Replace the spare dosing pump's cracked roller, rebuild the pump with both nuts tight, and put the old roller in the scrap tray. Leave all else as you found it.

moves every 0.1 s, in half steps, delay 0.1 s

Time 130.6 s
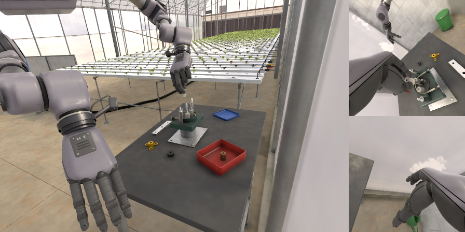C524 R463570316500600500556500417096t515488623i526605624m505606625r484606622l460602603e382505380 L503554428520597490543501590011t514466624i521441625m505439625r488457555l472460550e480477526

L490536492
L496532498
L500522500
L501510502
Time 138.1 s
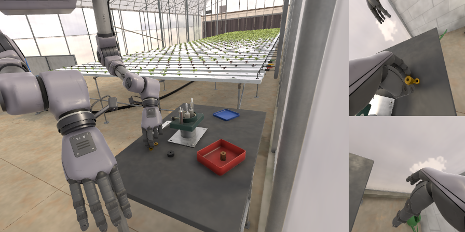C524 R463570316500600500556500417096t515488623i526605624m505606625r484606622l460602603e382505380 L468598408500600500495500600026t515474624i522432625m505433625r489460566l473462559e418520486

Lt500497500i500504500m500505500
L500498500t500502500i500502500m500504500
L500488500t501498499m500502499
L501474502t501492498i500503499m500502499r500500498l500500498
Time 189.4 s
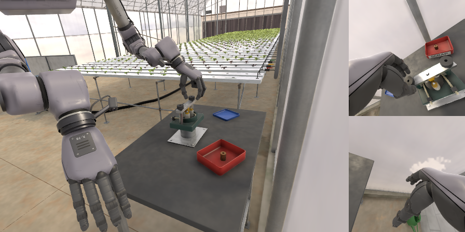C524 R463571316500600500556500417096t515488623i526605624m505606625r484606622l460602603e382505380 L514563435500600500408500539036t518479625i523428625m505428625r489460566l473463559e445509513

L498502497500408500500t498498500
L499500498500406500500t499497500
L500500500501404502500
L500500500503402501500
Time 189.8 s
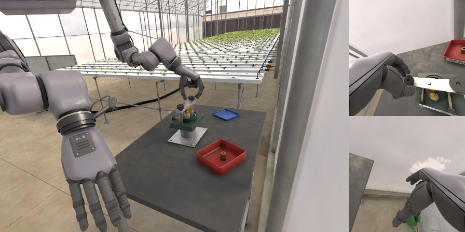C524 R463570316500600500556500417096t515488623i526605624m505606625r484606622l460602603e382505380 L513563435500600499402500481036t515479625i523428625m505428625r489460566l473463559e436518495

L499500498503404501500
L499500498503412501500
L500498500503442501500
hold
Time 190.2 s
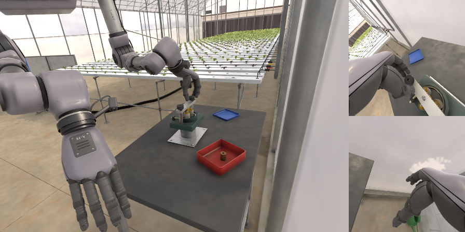C524 R463570316500600500556500417096t515488623i526605624m505606625r484606622l460602603e382505380 L513563435500600499437499423035t515478625i523428625m505428625r489460566l473463559e441521475

hold
L500502500500500500500
hold
Lt500498500i500501500m500502500
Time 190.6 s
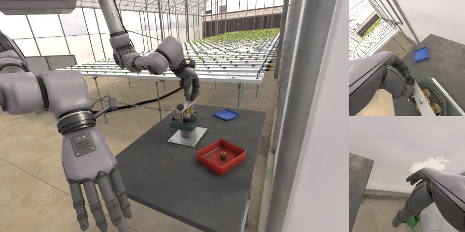C524 R463570316500600500556500417096t515488623i526605624m505606625r484606622l460602603e382505380 L513563435500600500444500417035t515478625i523428625m505428625r489460566l473463559e442521473

Lt500494500i500505500m500505500
Lt500491500i499508500m500508500
L500500500500498500500t500495500i499510500m500505500
Lt500495500i500505500m500505500
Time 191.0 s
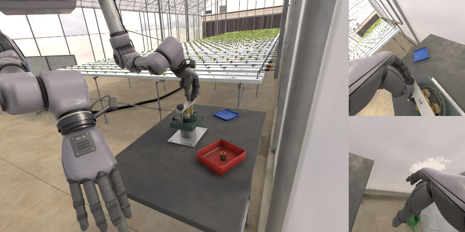C524 R463570316500600500556500417096t515488623i526605624m505606625r484606622l460602603e382505380 L513563435500600500444500417026t515474625i522433625m505433625r489460566l473463559e442521473

Lt500498500i500501500m500501500
L500500500500508500500t501488496i500504498m500505498r500500499l500500499
L500502500500540500500t503477492i499510496m500509496r500500497l500500497
L500502500500576500500t502479493
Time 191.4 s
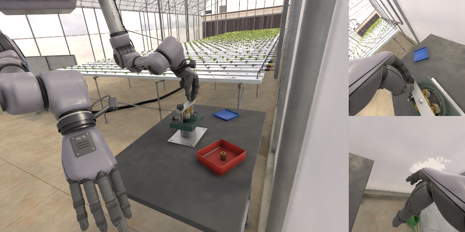C524 R463570316500600500556500417096t515488623i526605624m505606625r484606622l460602603e382505380 L513563435500600500443500418021t515472625i522435626m505436625r489460566l473463559e442521473

L499500503500592500500r500500497
L499500503500596500500t502478492i499510497m500510496r500500497l500500498
L501500502499596498500t502475490i499512496m500511495l500500498
L501500502499596498500t502474490r500500497l500500498
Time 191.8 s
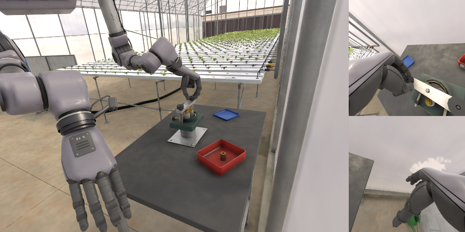C524 R463570316500600500556500417096t515488623i526605624m505606625r484606622l460602603e382505380 L513563435499600500406499466018t516470624i522436625m505437625r489460562l473463556e436520489

L501498502499598498500m500511495r500499497l500500498
L501498502498598501500i499513496l500499498
L501498502498600501500t500474490r500499497l500499498
L500498500497592499500
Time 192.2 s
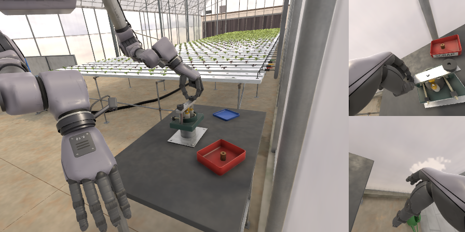C524 R463570316500600500556500417096t515488623i526605624m505606625r484606622l460602603e382505380 L513563435500600501406500535017t518469624i522436625m505438624r488459558l473462554e443510511

L499498498497558499500t497475490r500499498l500499498
hold
L501500497
Lt495476491r500499500l500499499
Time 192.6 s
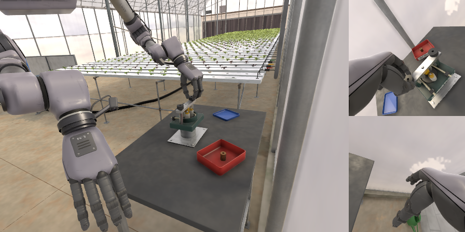C524 R463570316500600500556500417096t515488623i526605624m505606625r484606622l460602603e382505380 L513563436500600500429500571017t520469624i522436625m505438624r488458556l473461551e455499522

Lt496482494i499511497m500508497
Lt498494498i500504499m500503499
Lt500500499i500499500m500499500r500501500l500501501
Lt500501500
Li500499500m500499500
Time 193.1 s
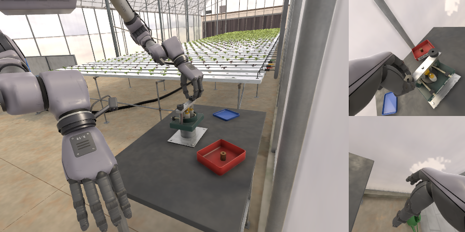C524 R463570316500600500556500417096t515488623i526605624m505606625r484606622l460602603e382505380 L513563435500600499430501571020t520471624i522435625m505437624r488457556l472461551e455499522

Li500499500m500499500
Lt500502500i500497500m500497500
Lt498507500i501493500m500492500r500501503l500500502
L500498500t496512500i501490500m500489500r500501505l500501505
L500488500500494500500t496513500i501489500m500488501r500500506
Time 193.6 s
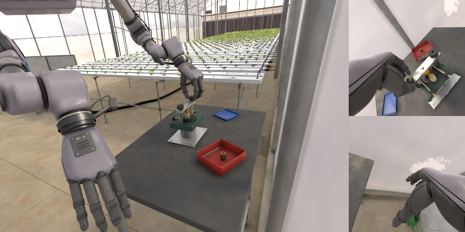C524 R463570316500600500556500417096t515488623i526605624m505606625r484606622l460602603e382505380 L513563435500600499430501571030t519475624i523430625m505431624r488459557l473461553e455499522

L500476500500488500500t497512500i501489500m500488501r500501506l500501505
L500462500500480500500t498509500i501491500m500490500r500501505
L501448502500472500500m500494500l500500503
L500436500500468500500r500500502
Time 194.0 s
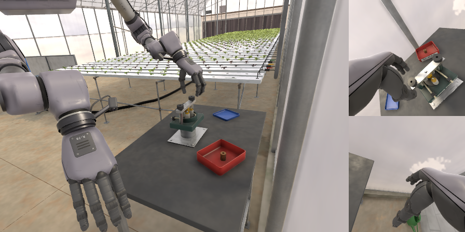C524 R463570316500600500556500417096t515488623i526605624m505606625r484606622l460602603e382505380 L513557435500600499422501563057t515489624i524417625m505417625r489460565l473462558e456498523

L500430500501470502500r500500501
L500434500501474502500
L500446500502482499500
L499460498502488499500
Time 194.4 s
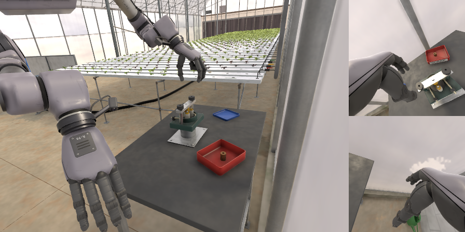C524 R463570316500600500556500417096t515488623i526605624m505606625r484606622l460602603e382505380 L513544435500600499412500547060t515491624i524416625m505416625r489460566l473462560e461494524

L500472500500494500500
L500486500
L501496502
hold
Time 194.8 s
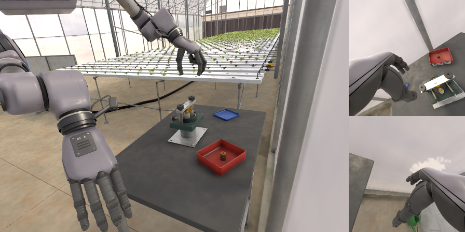C524 R463570316500600500556500417096t515488623i526605624m505606625r484606622l460602603e382505380 L513538436500600499409500542060t515491624i524416625m505416625r489460566l473462560e466491525

L500500500
hold
hold
hold
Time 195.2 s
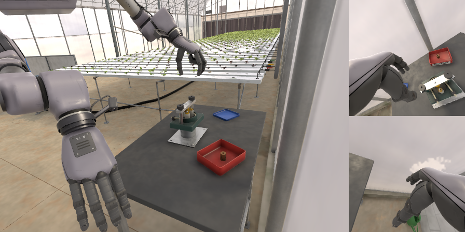C524 R463570316500600500556500417096t515488623i526605624m505606625r484606622l460602603e382505380 L513538435500600500409500542060t515491624i524416625m505416625r489460566l473462560e466490525

hold
hold
hold
hold
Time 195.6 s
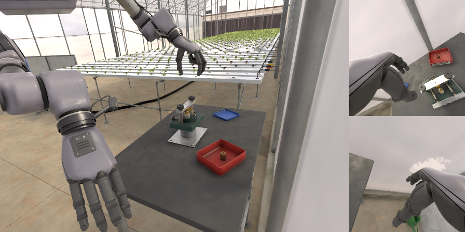C524 R463570316500600500556500417096t515488623i526605624m505606625r484606622l460602603e382505380 L513538435500600499409500542060t515491624i524416625m505416625r489460566l473462560e466490525

hold
hold
hold
hold
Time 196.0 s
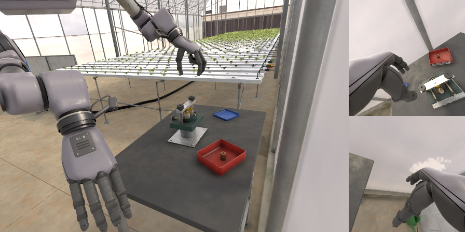C524 R463570316500600500556500417096t515488623i526605624m505606625r484606622l460602603e382505380 L513538435500600499409500542060t515491624i524416625m505416625r489460566l473462560e466490525

done
